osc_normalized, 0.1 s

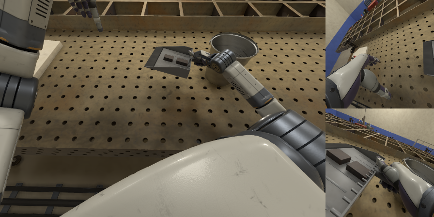R 552 -457 225, 40 16 -90, 81 -53 26, 0, tips 65 96 79, 19 29 74, 5 30 70, -9 28 64, -21 30 61. L 624 -56 503, 0 0 -100, -100 0 0, 96, tips 15 12 123, 21 -106 124, 4 -106 125, -13 -107 122, -28 -104 102. Base. Camera 114 -33 686, 48 -25 -84, -46 -89 0

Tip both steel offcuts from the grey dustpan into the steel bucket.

[-0.008, -0.074, 0.095, -0.012, -0.001, -0.045, 1.00, 0.000, 0.000, 0.000, 0.000, 0.000, 0.000, 0.000, 0.000, 0.000, 0.000, 0.000, 0.000, 0.000, 0.000, 0.000, 0.000, 0.000, 0.000, 0.000, 0.000, 0.000, -1.00, 0.000, 0.000, 0.000, 0.000, 0.000, 0.000, 0.000, 0.000, 0.000, 0.000, 0.000, 0.000, 0.000, 0.000, 0.000, 0.000, 0.000, 0.000]
